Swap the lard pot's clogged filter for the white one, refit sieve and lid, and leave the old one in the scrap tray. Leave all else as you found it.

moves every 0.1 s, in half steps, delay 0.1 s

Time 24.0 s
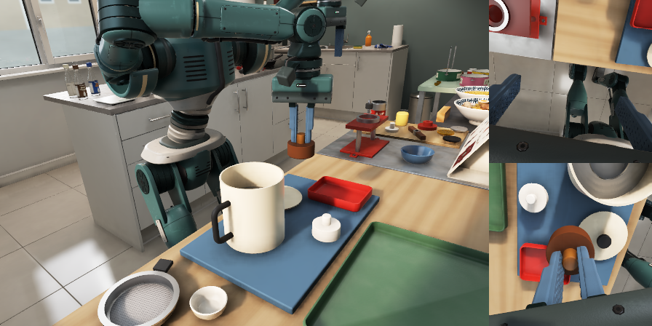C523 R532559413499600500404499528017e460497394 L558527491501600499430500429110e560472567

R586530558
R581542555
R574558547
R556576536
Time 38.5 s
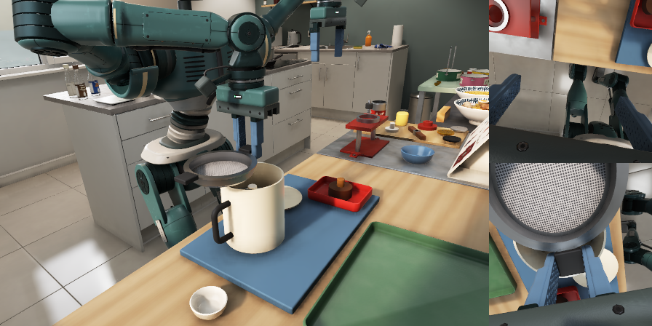C523 R505558399500600500425500566027e435495386 L558527491501600499430500429110e560472567

R556508536498514499500
R525524516498508499500
R505520503500504500500
hold
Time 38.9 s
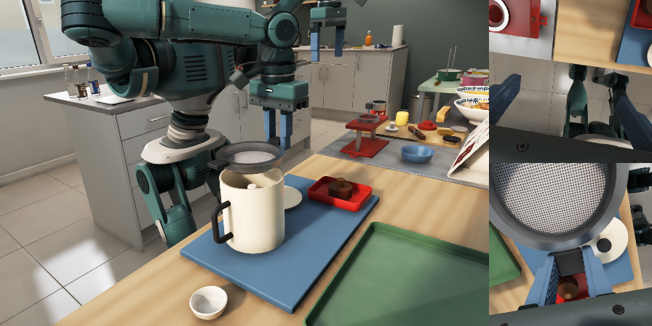C523 R515560406500600500431500572027e443495388 L558527491501600499430500429110e560472567

R500500500500500500500
hold
hold
R500508500
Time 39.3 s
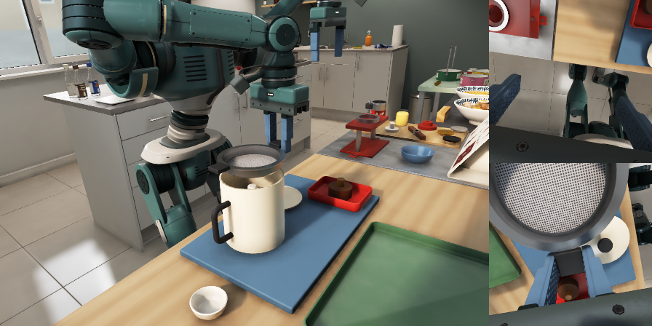C523 R515561406500600500431500572027e443496388 L558527491501600499430500429110e560472567

R499518502
R499524502
R500522500
R500522500
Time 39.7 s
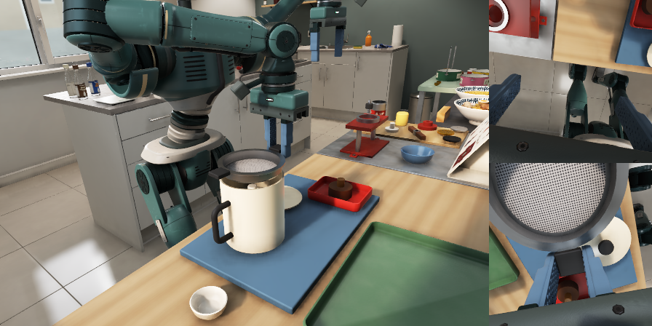C523 R515565406500600500431500572027e444498387 L558527491501600499430500429110e560472567

R500522500
R500520500
R500516500
hold
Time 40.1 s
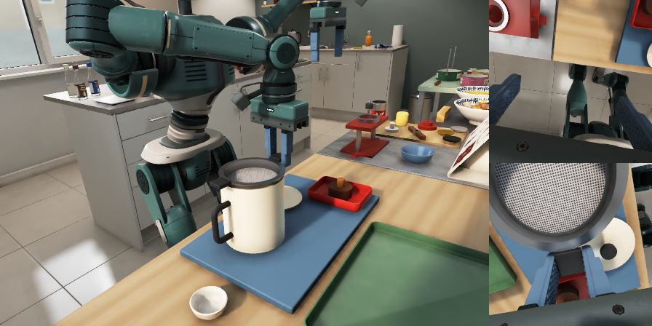C523 R515569406500600500431500572027e444500387 L558527491501600499430500429110e560472567

R500502500
hold
hold
R500500500500500500514
R500498500
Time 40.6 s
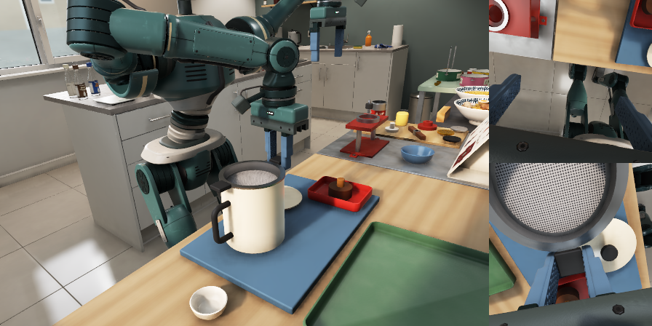C523 R515570406500600500431500572027e445500387 L558527491501600499430500429110e560472567

hold
R500496500
R500484500
R500468500500500500511
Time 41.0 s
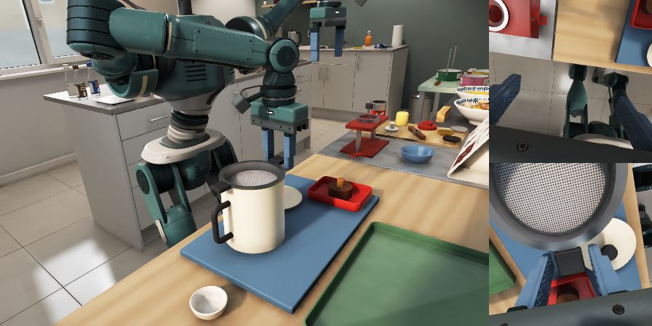C523 R515569406500600500431500572041e444499387 L558527491501600499430500429110e560472567

R501454513500496500500
R501450529500492500500
R501476562500488500500e517476514
R502516587500484500500
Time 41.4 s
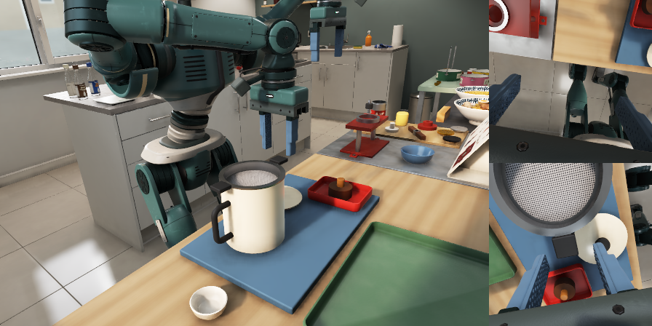C523 R516560411500600500428500570052e445494389 L558527491501600499430500429110e560472567

R502554587500482500500
R500578567500484500500
R500592538502484501500
R499592513502486501500
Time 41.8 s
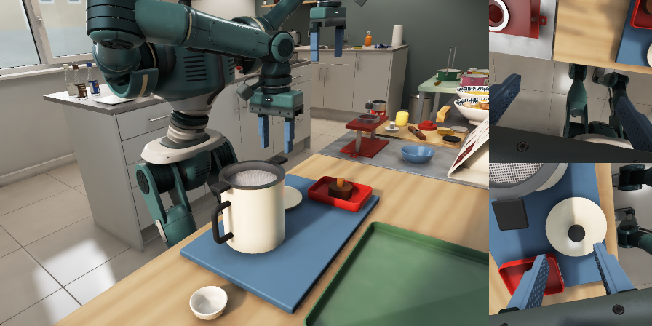C523 R516572427500600500420500560052e454500390 L558527491501600499430500429110e560472567

R498574503500490500500e515534498
R499546502501494498500e509516501
R502520501501496498500e503508499
R501506498
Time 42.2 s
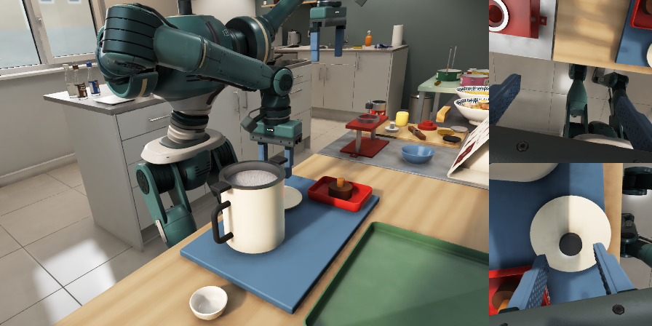C523 R516586428500600500416500555052e457505390 L558527491501600499430500429110e560472567

hold
hold
R499510502500500500496
R501524503
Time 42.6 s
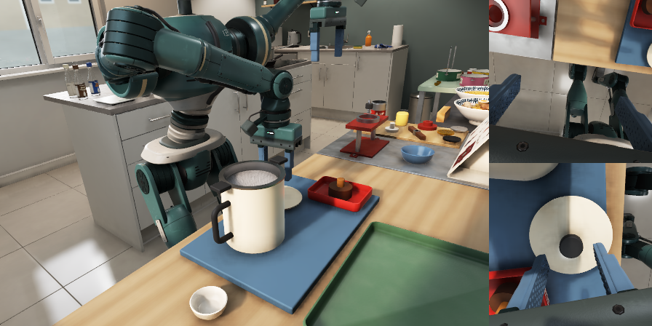C523 R516587428500600500416500554052e457506390 L558527491501600499430500429110e560472567

R501540503
R502546501
R500540500
R500526500500500500473
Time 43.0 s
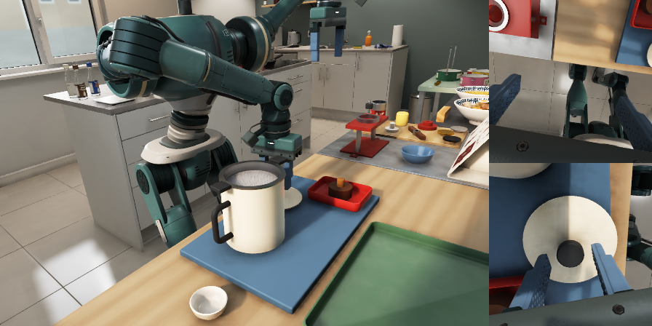C523 R516595428500600500416500554048e459511390 L558527491501600499430500429110e560472567

R500514500
hold
hold
R500502500
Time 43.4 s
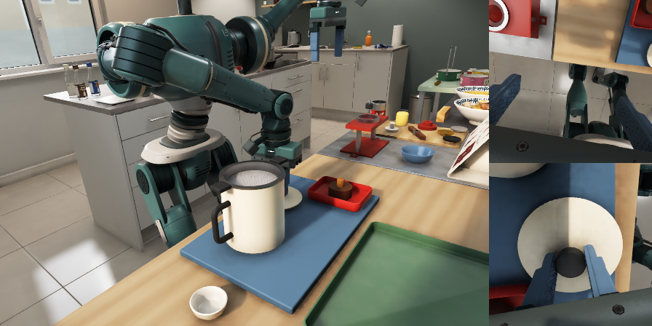C523 R516597428500600500416500554031e459512390 L558527491501600499430500429110e560472567

hold
R500500500
R500488500
R501468498
R501436498
R500410500
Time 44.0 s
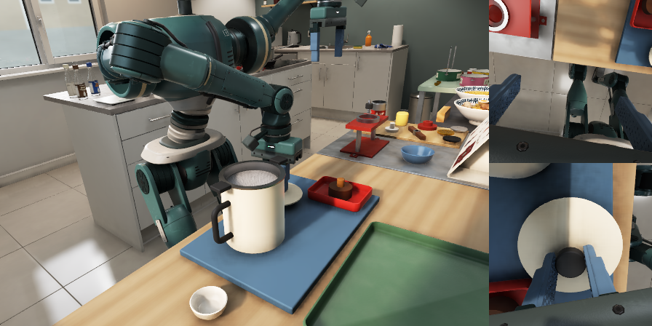C523 R516591428500600500416500554031e457508390 L558527491501600499430500429110e560472567

R500396500e481440504
R500392500
R498392496
R493394488500502500500
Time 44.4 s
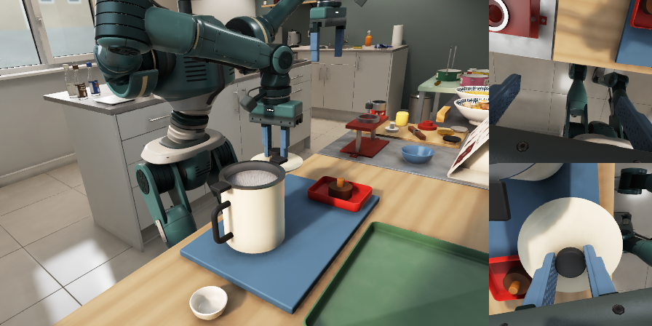C523 R516568428500600500416500554031e452496391 L558527491501600499430500429110e560472567

R477406469500506500500
R459426450499514502500
R443462433499520502500
R436492421500524500500e412504482
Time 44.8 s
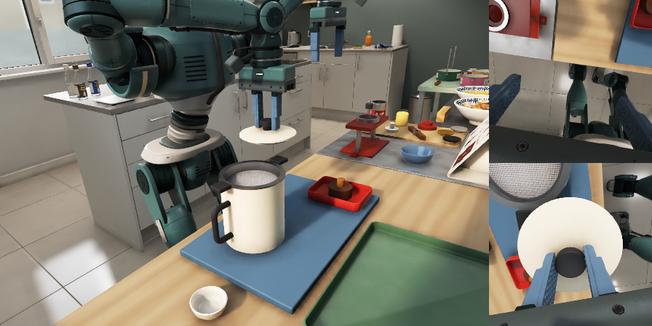C523 R508552418500600500421500562031e439491388 L558527491501600499430500429110e560472567

R435514420500524500500
R439518428500522500500
R454516446499516502500
R472510466499508502500
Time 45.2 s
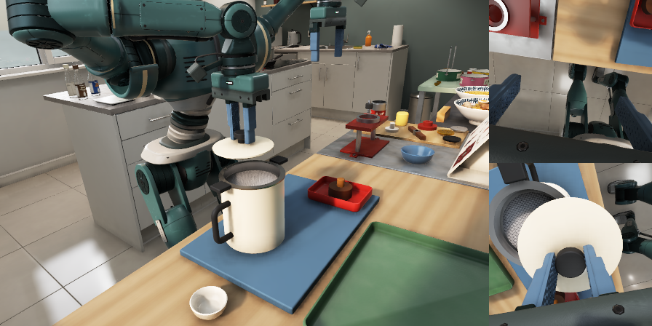C523 R495555403500600500432500573031e422495385 L557527491501600499430500429110e560472567

R488506485499504502500
R496502495
hold
hold
R511500490
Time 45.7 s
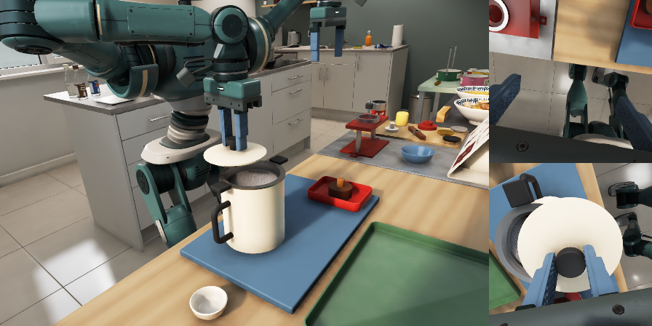C523 R493556401500600500433500574031e420496385 L558527491501600499430500429110e560472567

R521502478
R533506467
R538510460
R527520472e520504499
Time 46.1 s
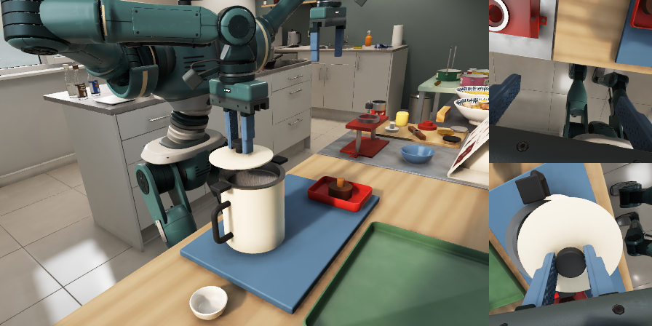C523 R498557395499600500433499574031e426497385 L558527491501600499430500429110e560472567

R513528487e508506498
R502528497e504508498
R500522500e499508497
R500512500e498504499
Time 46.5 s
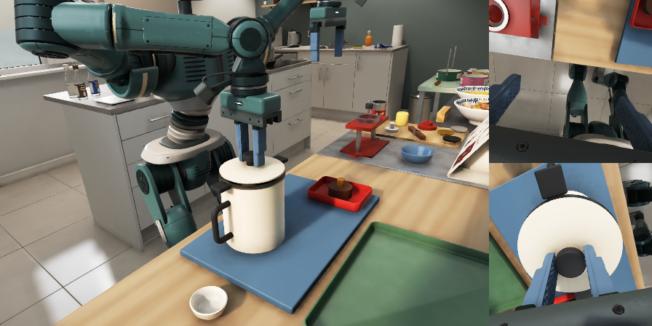C523 R501562392500600500433500574031e427498384 L558527491501600499430500429110e560472567

Re500500500
hold
hold
R500500500500500500514
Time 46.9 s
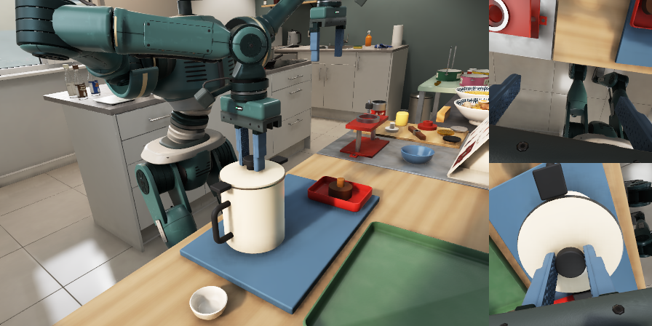C523 R501563392500600500433500574031e427498384 L558527491501600499430500429110e560472567

hold
R500498500
R500496500
R500484500
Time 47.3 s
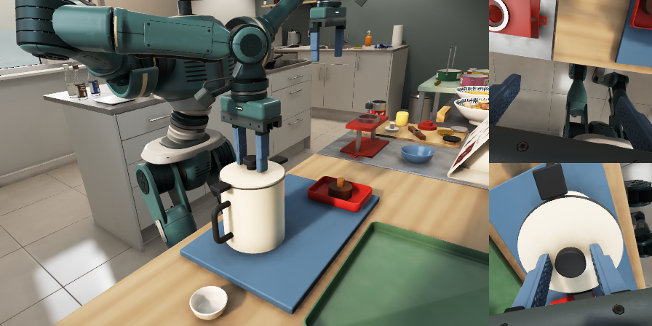C523 R501563392500600500433500574045e427498384 L558527491501600499430500429110e560472567

R500470500500500500540
R499450502500500500540
R496434507500500500540
R481428526500500500540
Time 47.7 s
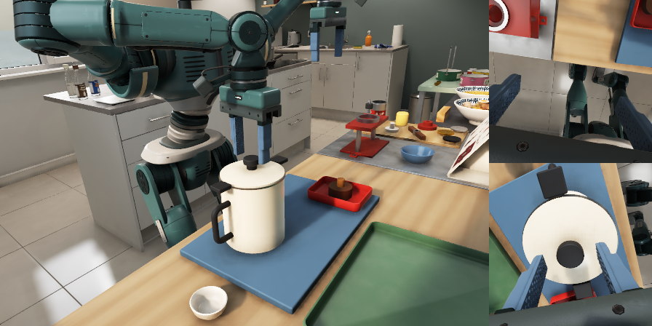C523 R501555393500600500433500574067e426495385 L558527491501600499430500429110e560472567

R464432548500500500539
R450446567e457472511
R444462576e459476512
R443472578e463482510
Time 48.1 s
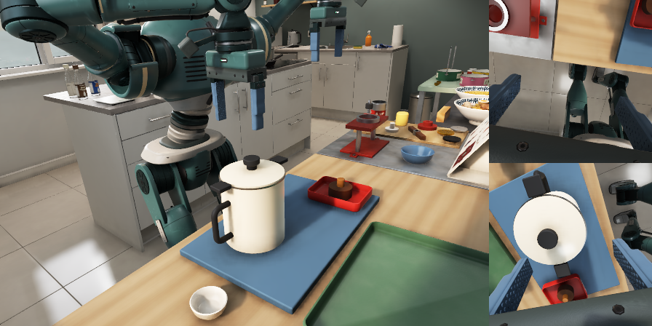C523 R493542404500600500433501574103e418489388 L558527491501600499430500429110e560472567

R447478571e469486508
R461484553
R476490534
R489496517
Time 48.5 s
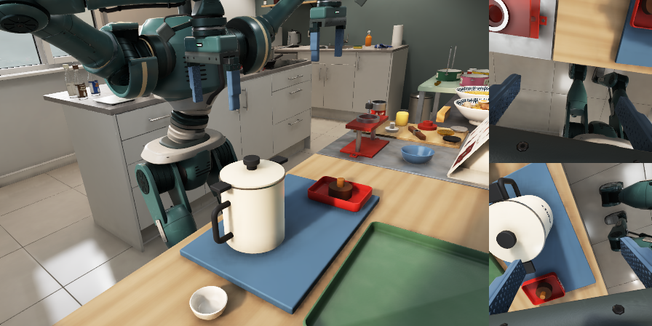C523 R483538417500600499433501574110e413487389 L557527491501600499430500429110e560472567

hold
R500500500
hold
hold
